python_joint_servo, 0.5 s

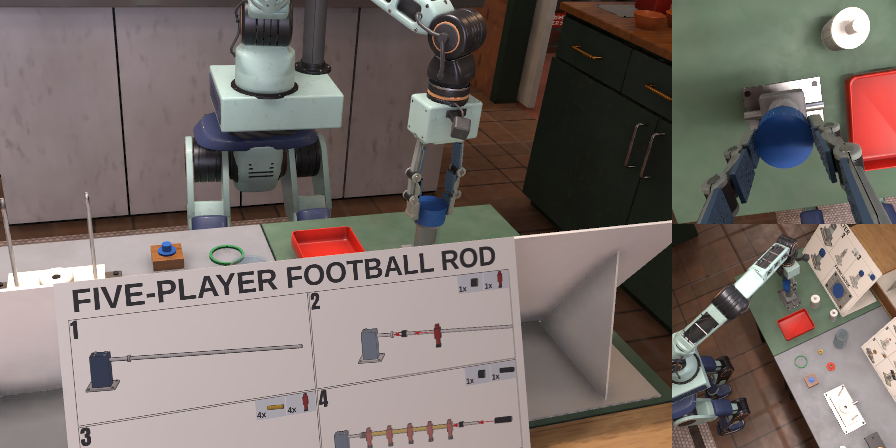R joints 8 48 44 75 -33 70 -151, 594 175 130, 0 0 -100, 15 -99 0, 53. Torso joints 355. Camera 1568 -290 686, -83 26 -50, 26 96 7
arm.servo_j([0.136, 0.831, 0.759, 1.312, -0.576, 1.217, -2.635])
arm.gripper.move(0.053)
torso.move(0.355)

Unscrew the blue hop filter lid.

arm.servo_j([0.158, 0.845, 0.801, 1.314, -0.607, 1.225, -2.833])
arm.gripper.move(0.066)
